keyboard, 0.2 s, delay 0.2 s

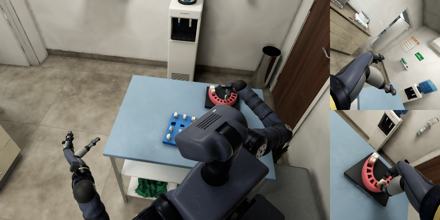R 390 1041 1038, 2 100 7, 0 -7 100, 5, tips 17 31 124, 16 59 126, 7 45 62, -10 43 56, -22 42 51. L -312 769 535, 25 5 97, 97 -5 -25, 96, tips 15 12 123, 21 -106 124, 4 -106 125, -13 -107 122, -28 -104 102. Base. Camera 1997, 1 75 66, 100 -1 0

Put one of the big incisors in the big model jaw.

R> f8 x5
